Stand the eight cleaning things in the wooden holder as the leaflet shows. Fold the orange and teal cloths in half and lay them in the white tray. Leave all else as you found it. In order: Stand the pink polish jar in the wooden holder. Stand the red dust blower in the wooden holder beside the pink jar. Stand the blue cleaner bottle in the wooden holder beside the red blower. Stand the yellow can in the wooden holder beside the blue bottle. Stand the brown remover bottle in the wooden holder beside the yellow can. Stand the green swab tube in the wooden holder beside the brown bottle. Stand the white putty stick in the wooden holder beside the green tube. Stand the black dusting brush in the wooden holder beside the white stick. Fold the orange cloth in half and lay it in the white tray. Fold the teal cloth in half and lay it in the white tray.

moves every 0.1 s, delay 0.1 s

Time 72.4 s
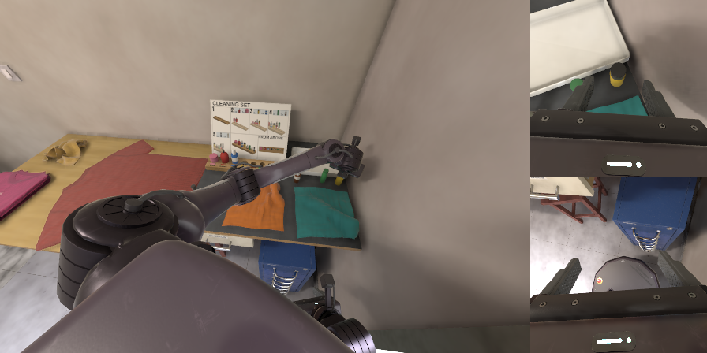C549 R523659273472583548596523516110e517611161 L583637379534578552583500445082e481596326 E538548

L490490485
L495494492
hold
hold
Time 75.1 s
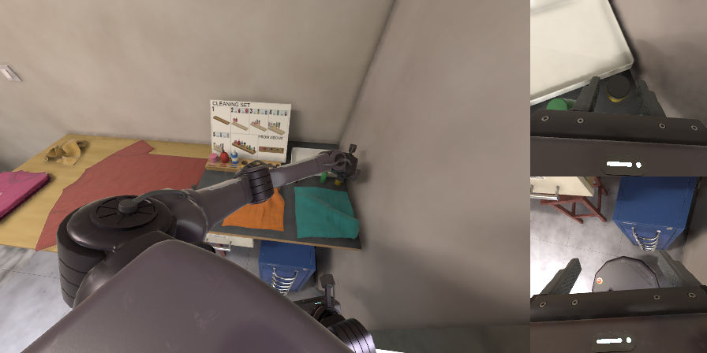C549 R523659273472583548596523516110e517611161 L590655389534578552584500445052e492591324 E538548

hold
L499499499500500500475
hold
hold
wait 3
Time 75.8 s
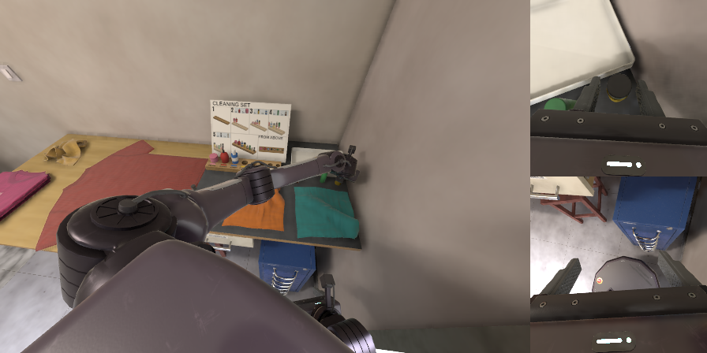C549 R523659273472583548596523516110e517611161 L590655389534578552584500445043e493591324 E538548

hold
L499499499500500500496
L499497499
L499486499
L499473499e497498503
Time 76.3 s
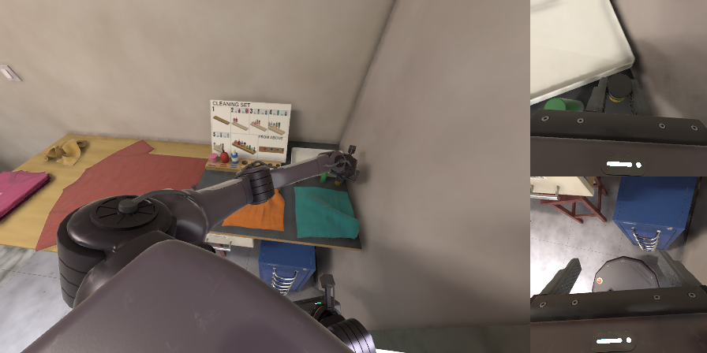C549 R523659273472583548596523516110e517611161 L590654389534578552584500445029e492591324 E538548

L499460499500498500500
L496453499500497500500
L484454503500496500500
L469464508500495500500
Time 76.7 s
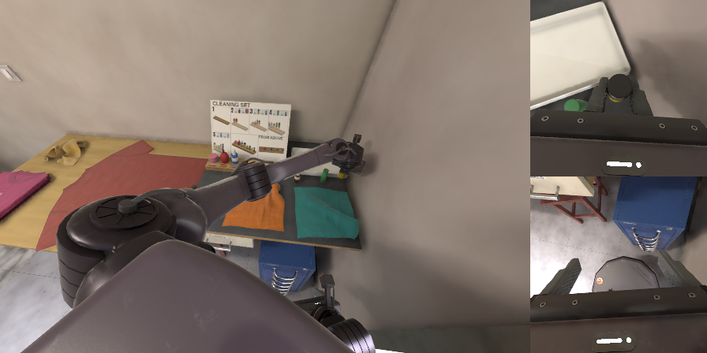C549 R523659273472583548596523516110e517611161 L589636390533578553585500448029e488589327 E538548

L456480511500494500500
L448493513500494500500
L445500514500495500500e464515502
L445500514500495500500e465514499
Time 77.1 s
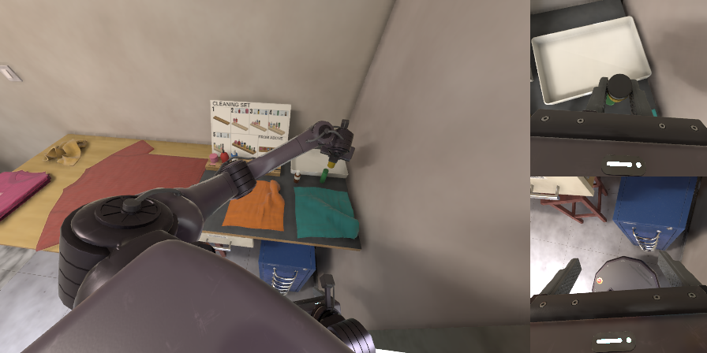C549 R523659273472583548596523516110e517611161 L569629395528578556589500455029e473595329 E538548

L445500513500495501500
L446499512500495501500
L446500512500495500500
L446499513500495500500
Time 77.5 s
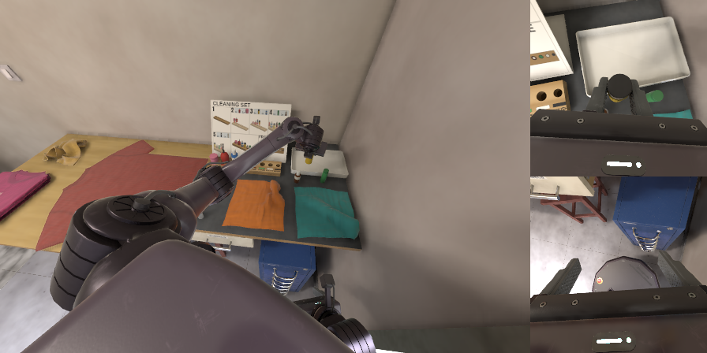C549 R523659273472583548596523516110e517611161 L545629402524578558592500462029e457598328 E538548

L446499513500495500500
L447499513500495500500
L447499513500495501500e471498495
L447498512500495501500e472497494
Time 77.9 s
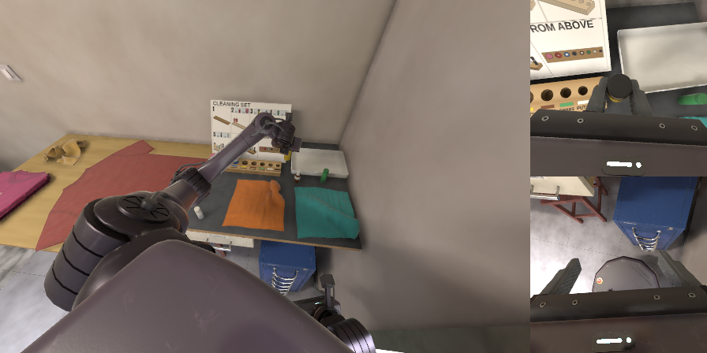C549 R523659273472583548596522516110e517611161 L521629408519578560595500469029e442598327 E538548

L447499512500495500500e470494494
L447499513500495500500e470491494
L446498513500495500500e471490494
L446499513500495500500
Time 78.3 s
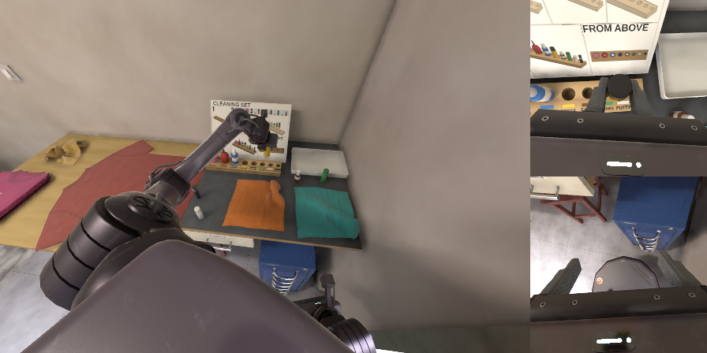C549 R523659273472583548596522516110e517611161 L497629415515578561597500476029e428595324 E538548

L448505512500494501500
L453512510500494501500
L471523505500495500500
L489532501501496500500
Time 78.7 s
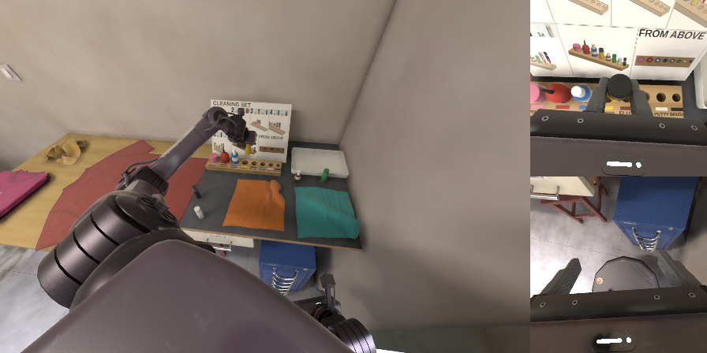C549 R524659273472583548596522516110e517611161 L476633420509578561599501484029e419590320 E538548

L499531499
L501522498
L500510498500500500500
L500502498
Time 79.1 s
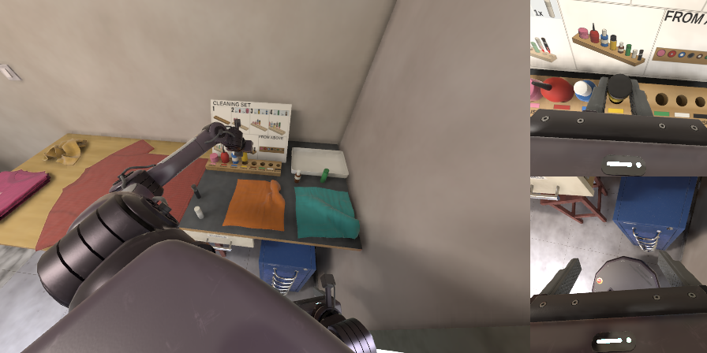C549 R524659273472583548596523516110e517611161 L475645420508578562599501487029e418592318 E538548

hold
hold
L500499498
hold
L500500499
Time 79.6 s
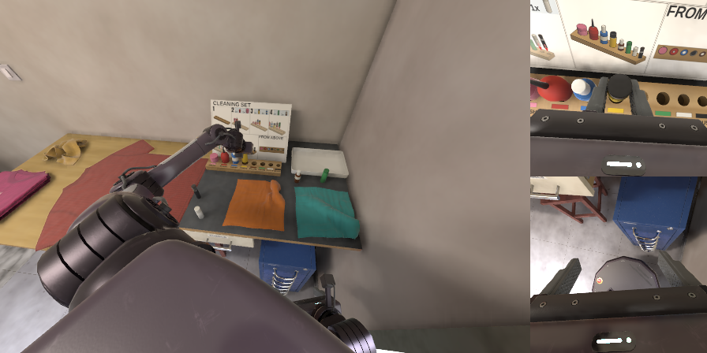C549 R524659273472583548596522516110e517611161 L475646420508578562599501487029e418592319 E538548

L500501499e503504498
L501503498
L501505497
L500505498
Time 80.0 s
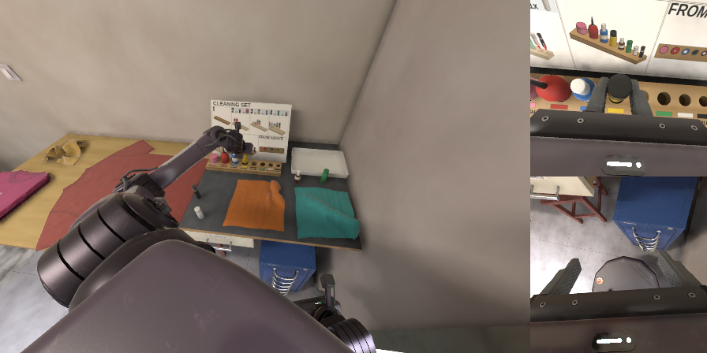C549 R524659273472583548596522516110e517611161 L475647421508578562599501487029e419594318 E538548

L500504498
L501504498
L501504498
L500504498
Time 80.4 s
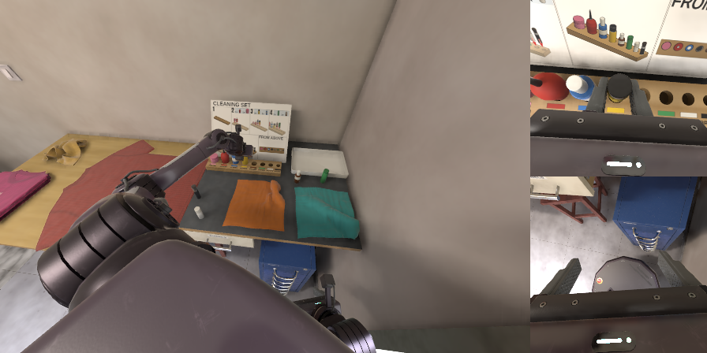C549 R524659273472583548596522516110e517611161 L475650420508578562599501487029e419594318 E538548

L500504498
L500504498
L500504499
L500503499
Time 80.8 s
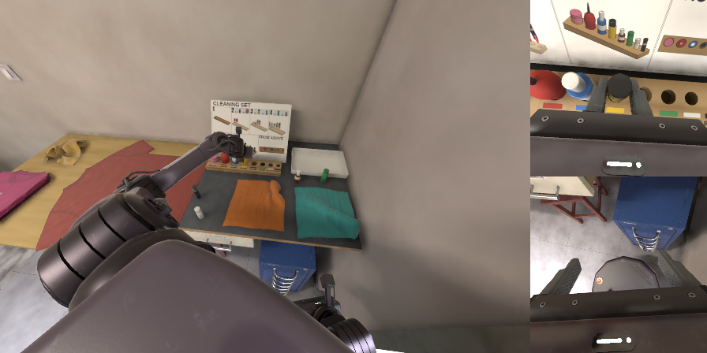C549 R524659273472583548596522516110e517611161 L475652420508578562599501487029e419594317 E538548

hold
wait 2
L500499498500500500510
L500499498500500500508
hold
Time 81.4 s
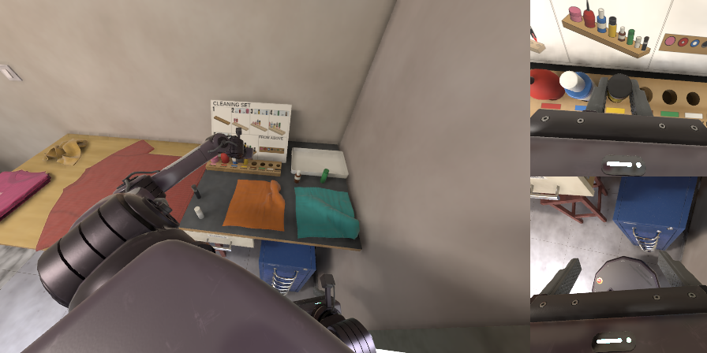C549 R524659273472583548596522516110e517611161 L475653420508578562599500487029e419595317 E538548

hold
hold
L500499499
hold
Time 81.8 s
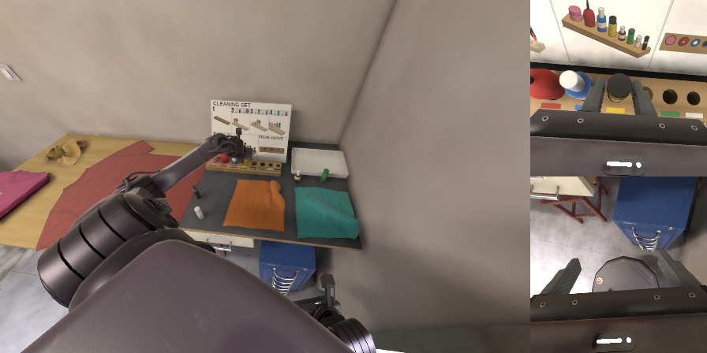C549 R524659273472583548596522516110e517611161 L475653420508578562599501487037e419595317 E538548

L500492495
L499481490
L498469489
L499460491501500500512
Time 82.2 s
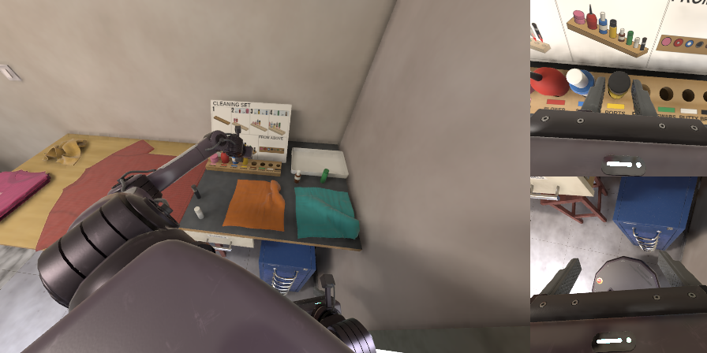C549 R524659273472583548596522516110e517611161 L475648418508578562599501487037e417593317 E538548

L509458492502499500500e501498503
L523463490503499500500e510506505
L536475486504499499500
L544488483504499499500
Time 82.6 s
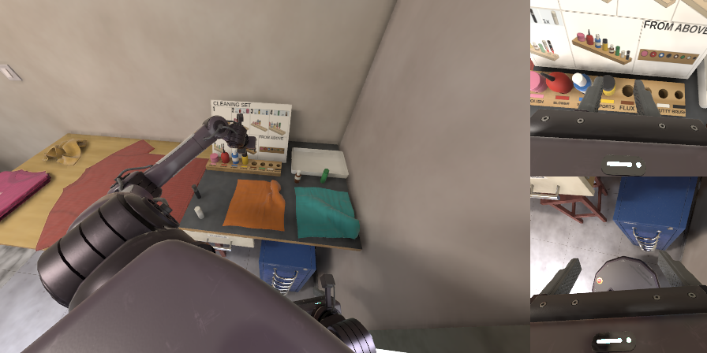C549 R524659273472583548596522516110e517611161 L483631413508575566599500488049e419593318 E538548

L548496481504499500500
L548498481505499500500
L548498480505499499500
L548498480504499499500
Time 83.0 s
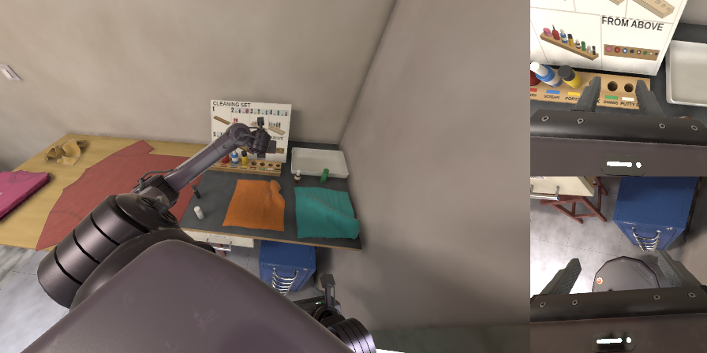C549 R523659273472583548596522516110e517611161 L504630405507570571599501490049e429598321 E538548

L548498481504499500500
L548499481505500500500
L547500480505500499500
L546501480504499499500
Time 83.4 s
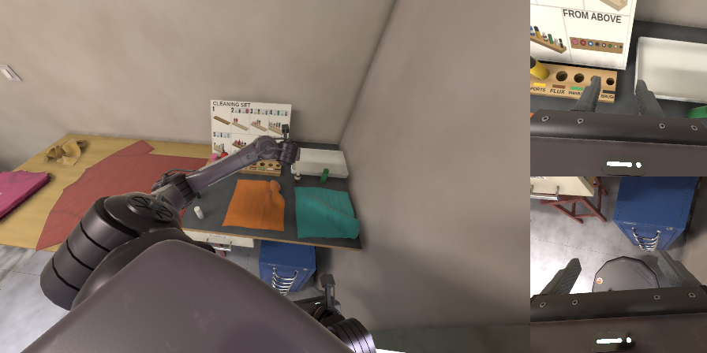C549 R523659273472583548596522516110e517611161 L526630397506565575600501491049e440599325 E538548

L541511483504499499500
L531527487504500500500
L516534492503500500500
L505531496
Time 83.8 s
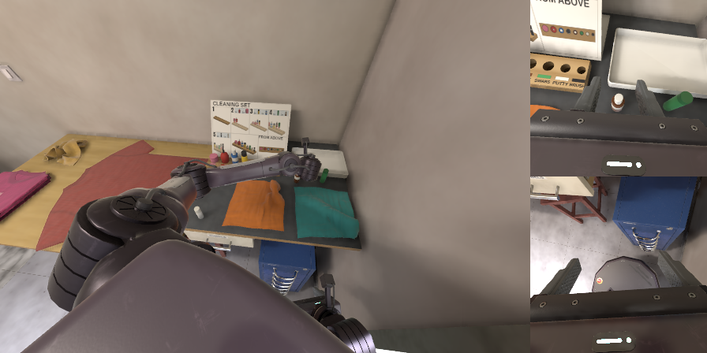C549 R523659273472583548596523516110e517611161 L539640392505561579600501493049e449594331 E538548

L499520498
L499507499
hold
hold
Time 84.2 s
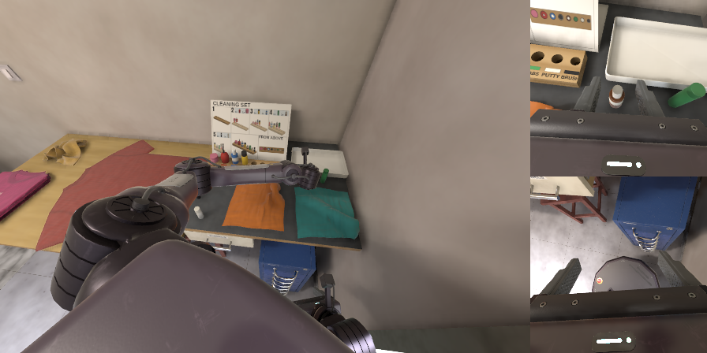C549 R523659273472583548596522516110e517611161 L539645392506561579600501492049e450593332 E538548

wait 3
L501499498
hold
L500499498
hold
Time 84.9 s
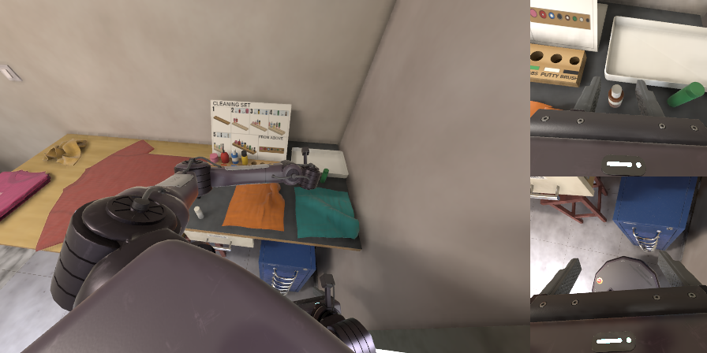C549 R523659273472583548596522516110e517611161 L539645391506561579600501492049e450593332 E538548

hold
L500510503501500500500
L499521506
L499524506
L500521505
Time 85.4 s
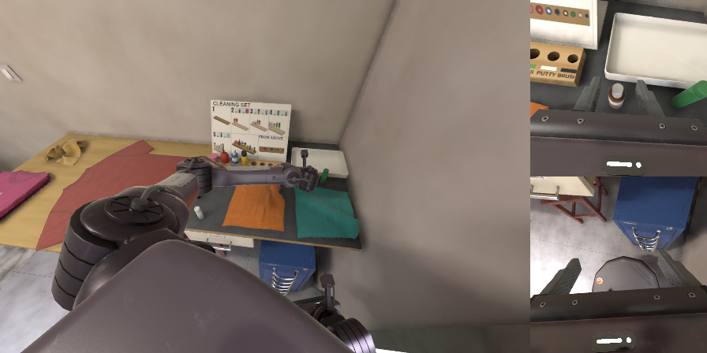C549 R523659273472583548596522516110e517611161 L539652394506560579600501492049e452593332 E538548

L500518501
L500515499
L500508499
hold
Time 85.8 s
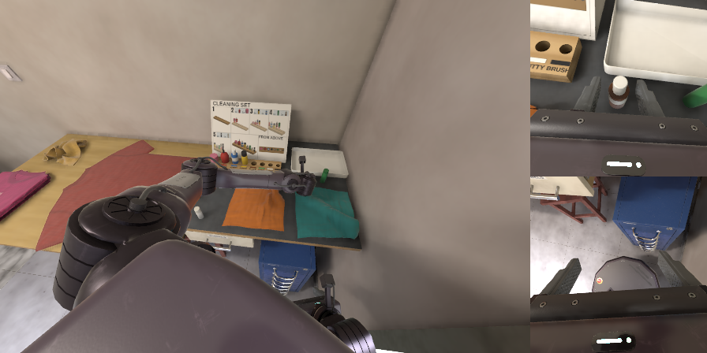C549 R523659273472583548596522516110e517611161 L539660395506561579600501492049e454593332 E538548

hold
L500499498500500500474
hold
hold
hold
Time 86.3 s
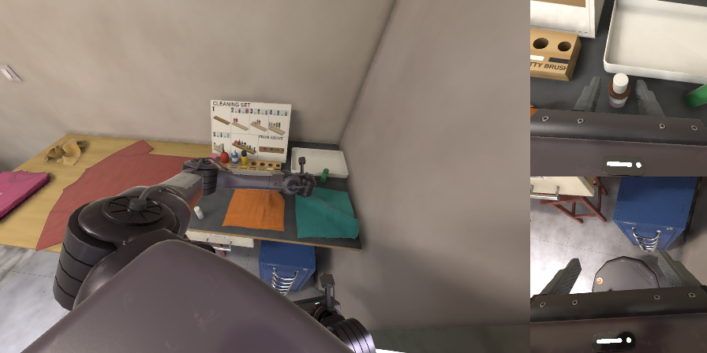C549 R523659273472583548596522516110e517611161 L539660395506561579600501492036e454593332 E538548

hold
hold
L500497499
L498487500500500500496
L492477503500499500500
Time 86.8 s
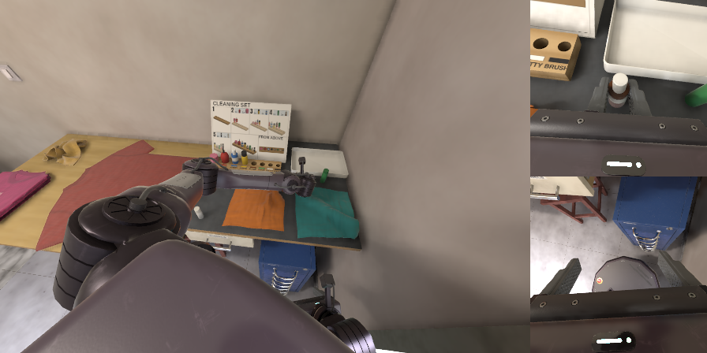C549 R523659273472583548596522516110e517611161 L539659395506561579600501492026e453593332 E538548

L477479510500498500500
L462485516500497500500
L454489520500496500500
L452491522500496500500e469494495
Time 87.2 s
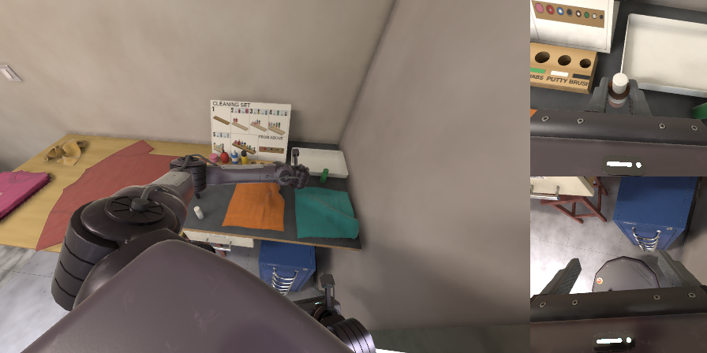C549 R523659273472583548596523516110e517611161 L529651399504561579600501495026e445591332 E538548

L452493522500496500500
L452492522501496500500
L452491522501496500500
L452492521500496500500
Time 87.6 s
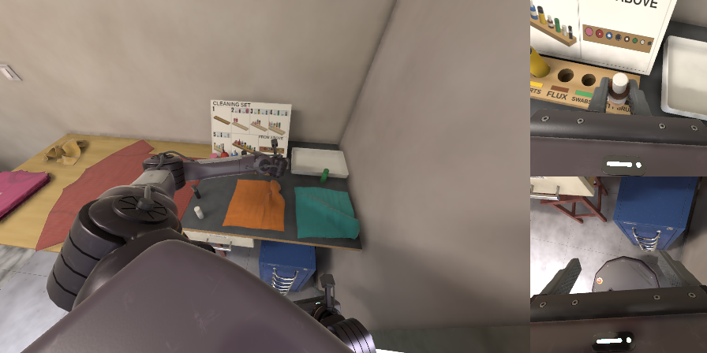C549 R523659273472583548596522516110e517611161 L506648411498560580600500502026e428585330 E538548

L455494519500496500500
L462499516500496500500
L476507510
L489513504
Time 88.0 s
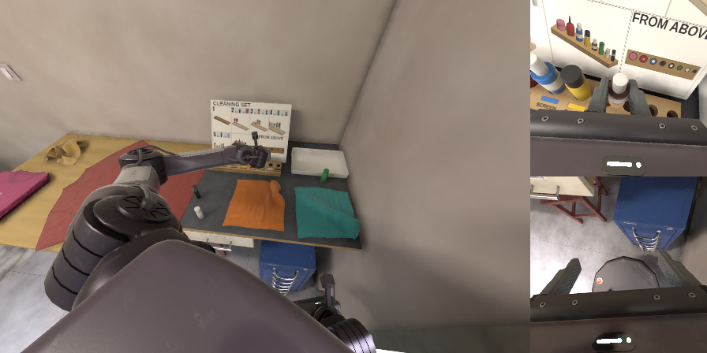C549 R524659273472583548596522516110e517611161 L488647420494561579600500508026e422581328 E538548

L497509500
hold
hold
hold
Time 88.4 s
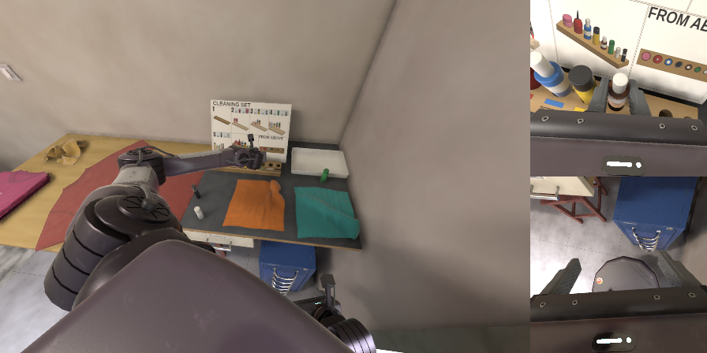C549 R523659273472583548596522516110e517611161 L486651420494561579600500508026e422581328 E538548

hold
L500501499
L501504498
L501504498
L500504498
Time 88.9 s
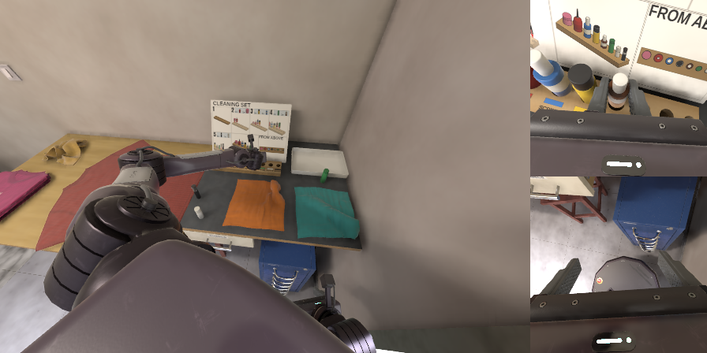C549 R524659273472583548596522516110e517611161 L486652420494561579600500508026e423582328 E538548

L500504498
L501504498
L501504498
L500504499
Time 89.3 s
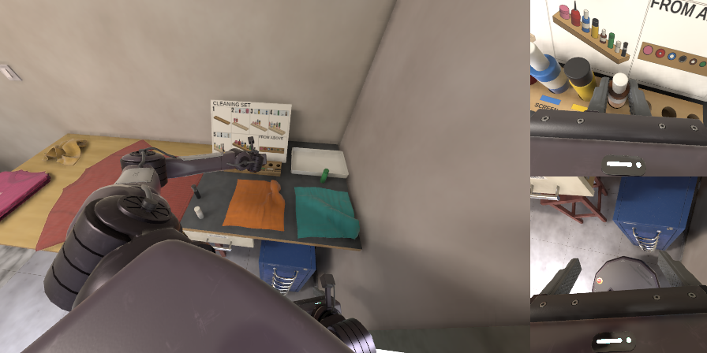C549 R524659273472583548596522516110e517611161 L486654420494561579600500508026e424583328 E538548

L500504499
L500504498
L500504498
L500504498
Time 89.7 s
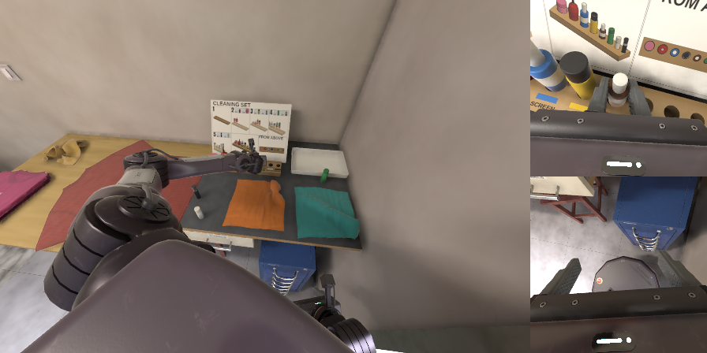C549 R523659273472583548596522516110e517611161 L486657420494561579600500508026e424584328 E538548

hold
hold
L500500499500500500510
L500500499500500500508
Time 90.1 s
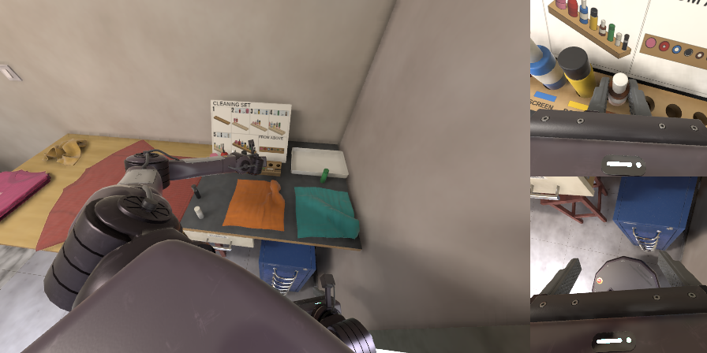C549 R523659273472583548596522516110e517611161 L486658420494560579600500508026e425584328 E538548

hold
hold
L500494497
L501483492
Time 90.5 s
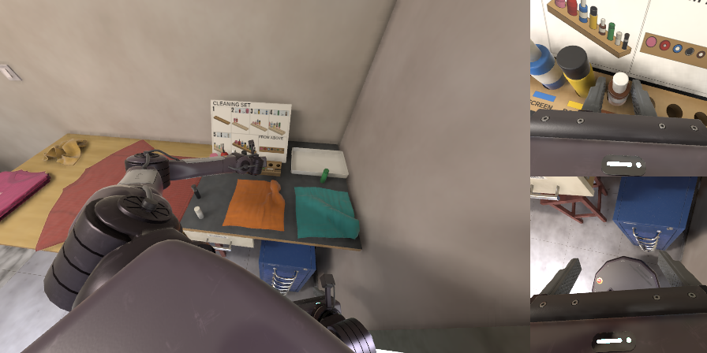C549 R523659273472583548596522516110e517611161 L486657420494561579600500508034e424584328 E538548

L502471488
L503461489499500500500
L511461490497500500512
L529472488496501500500
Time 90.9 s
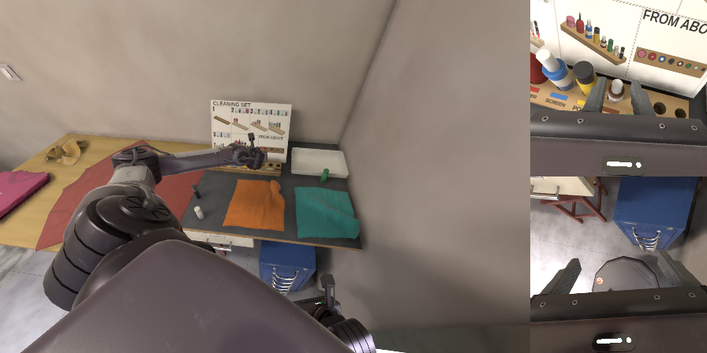C549 R524659273472583548596522516110e517611161 L489643416494562578600500508034e421580328 E538548

L545485486496501500500
L552494485496500500500
L552499484496500500500
L552500483497501500500
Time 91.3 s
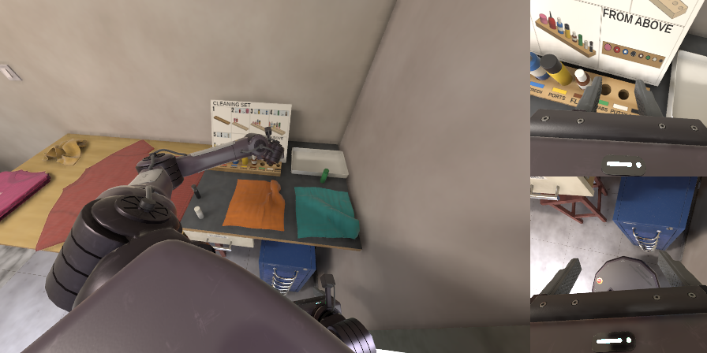C549 R523659273472583548596523516110e517611161 L510639409495567574600501506046e435589330 E538548

L551499482497501500500
L551499482497501500500
L552499483497501500500
L552500483497501500500
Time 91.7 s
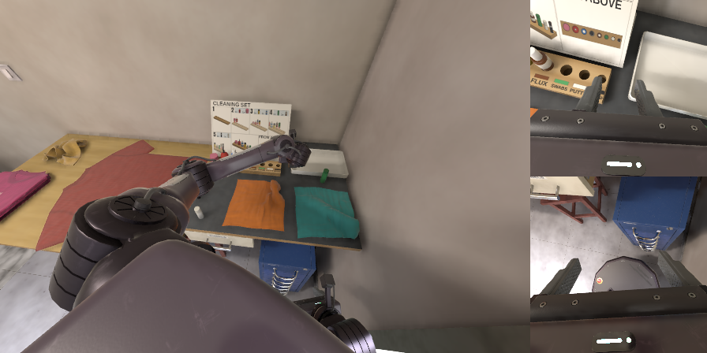C549 R523659273472583548596522516110e517611161 L532640402496571571600501505046e455595331 E538548

L552500483496501499500
L551499483496500499500
L551499483497500500500
L551500483497501500500
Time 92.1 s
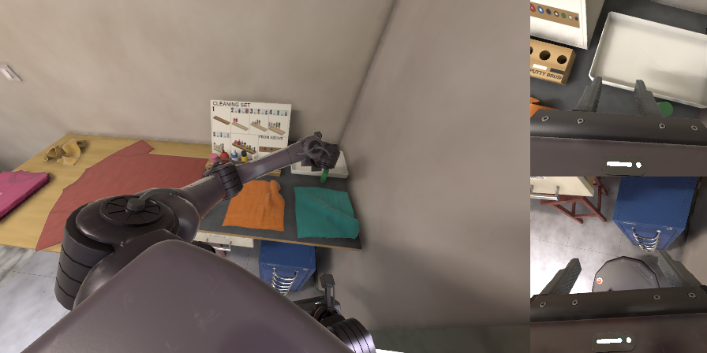C549 R523659273472583548596522516110e517611161 L555640395496575567600501504046e476594329 E538548

L546503485497501499500
L533509488497501499500
L518510493497501500500
L506506497
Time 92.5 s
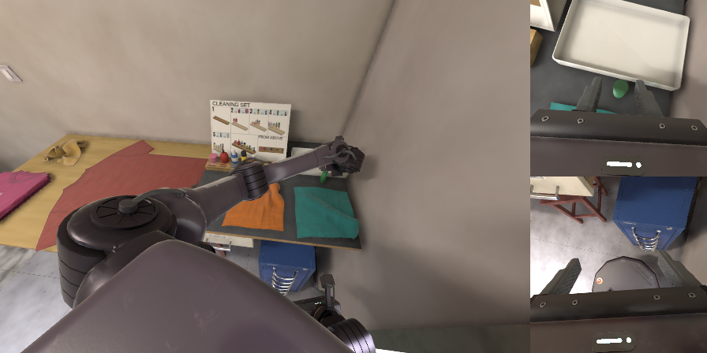C549 R523659273472583548596523516110e517611161 L570644390497578563600501503046e490590326 E538548

hold
L498500499
hold
hold
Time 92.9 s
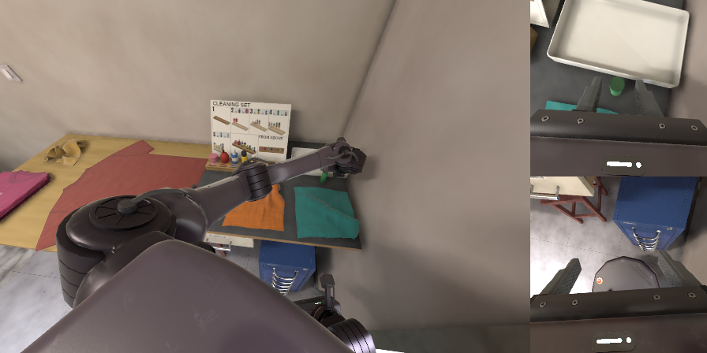C549 R523659273472583548596523516110e517611161 L571644390497578563600501503046e491590325 E538548

hold
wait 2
L498508503
L497517507
L498519507
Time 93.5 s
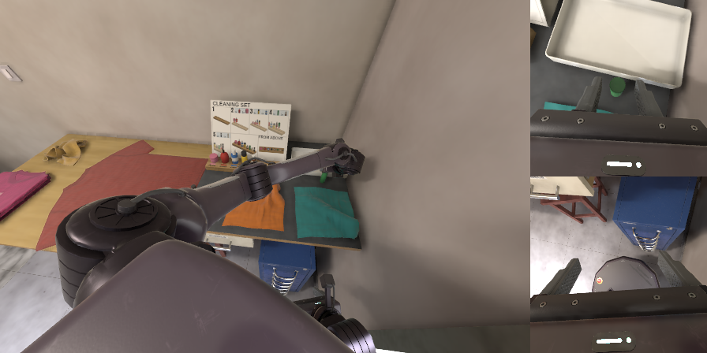C549 R523659273472583548596523516110e517611161 L570648392497578562600501503046e491589325 E538548

L499516504
L499514501
L499512499
L499507499
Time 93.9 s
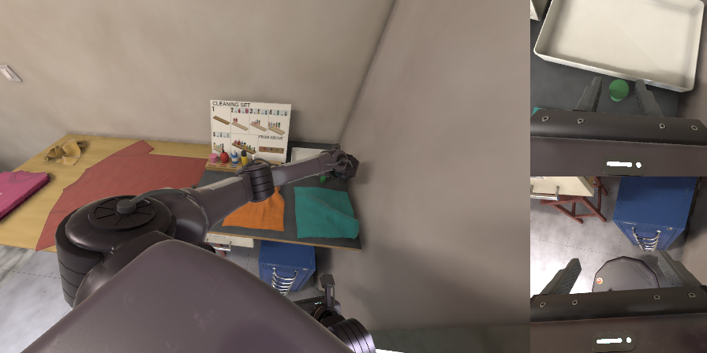C549 R523659273472583548596523516110e517611161 L570655393497578563600501503046e493589324 E538548

hold
hold
L499498499500500499475
hold
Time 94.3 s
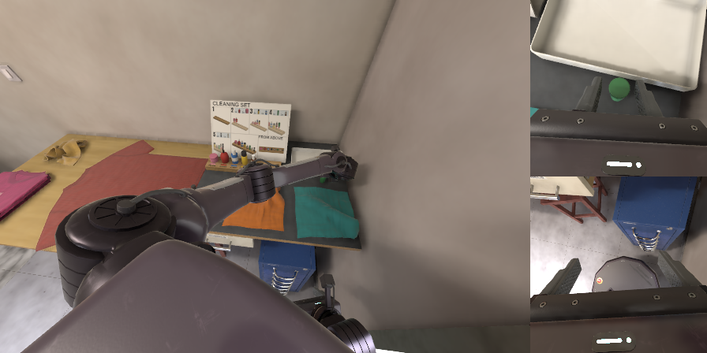C549 R523659273472583548596523516110e517611161 L570656393498578563600500503046e493590324 E538548

L499499499500500500500
hold
hold
hold
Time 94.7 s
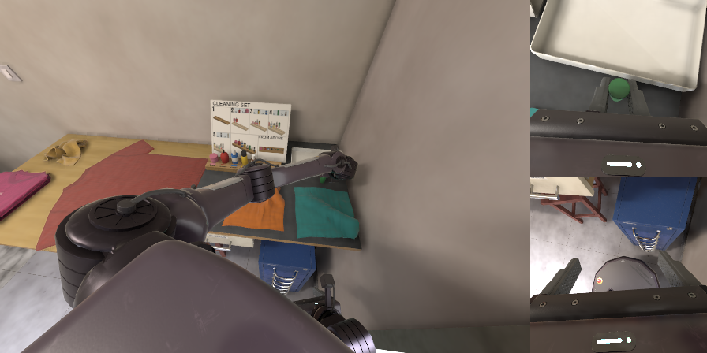C549 R523659273472583548596523516110e517611161 L570656393498578562600500503024e493589324 E538548

L499499498500500500495
hold
L499497499
L498488500
L494478501
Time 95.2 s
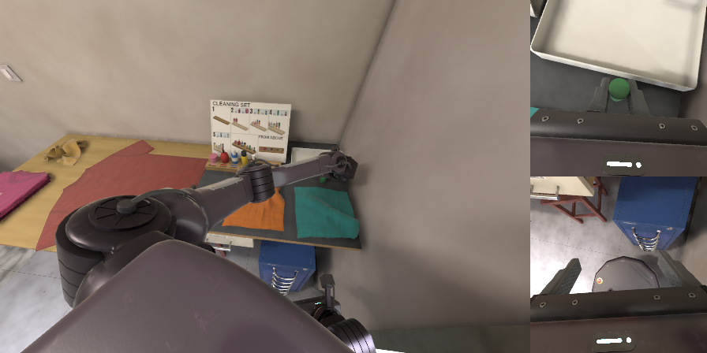C549 R523659273472583548596523516110e517611161 L570655393498578562600501503023e492589325 E538548

L479477505500501500500
L463482510500502500500
L454489514500503500500
L451493516500503500500
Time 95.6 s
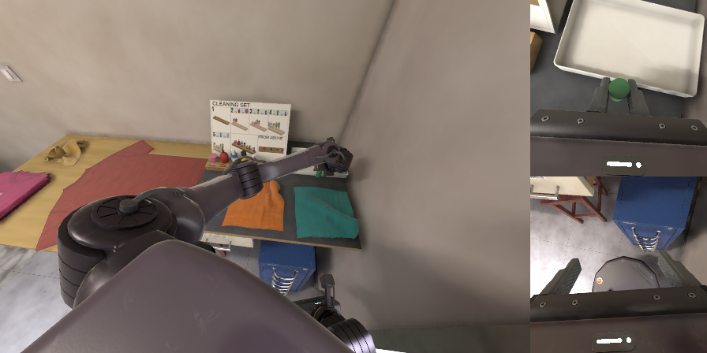C549 R523659273472583548596523516110e517611161 L559646397499578563600500501023e477592330 E538548

L451495515500503500500
L452495515500503500500e458504503
L452496515500503500500
L451496514500503500500
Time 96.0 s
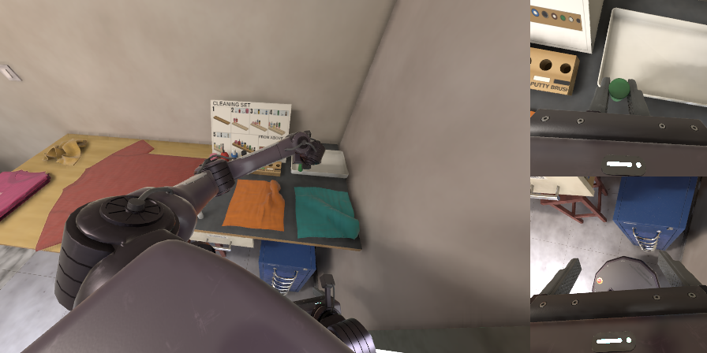C549 R523659273472583548596523516110e517611161 L541645403502578563600500496023e462594332 E538548

L451495514500503500500
L452495515500503500500
L452495515500503501500
L453495514500503501500
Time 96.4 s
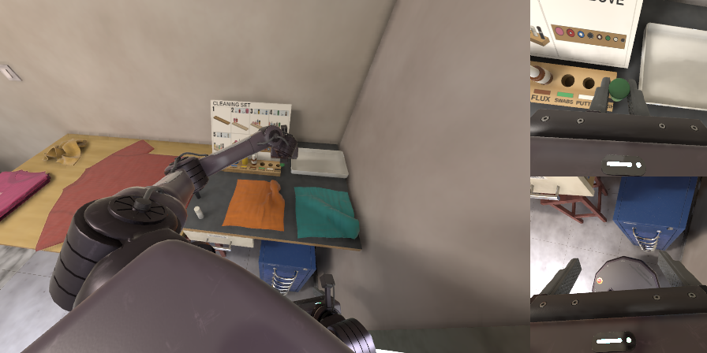C549 R523659273472583548596522516110e517611161 L516643412506578562600500491023e440589332 E538548

L457497513500503500500
L464501511
L477508506500501500500
L491513502
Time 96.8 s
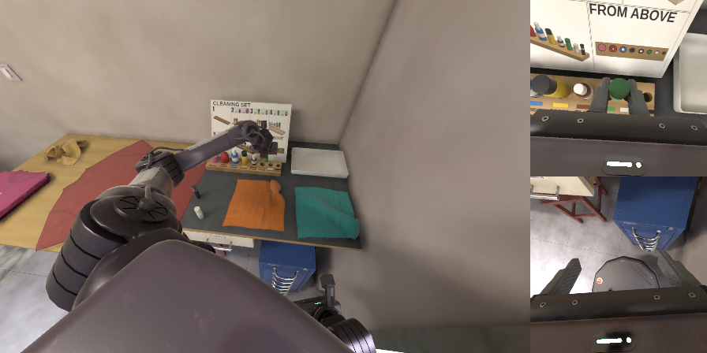C549 R524659273472583548596522516110e517611161 L500643417508578562599500487023e430585331 E538548

L498510499
hold
hold
hold
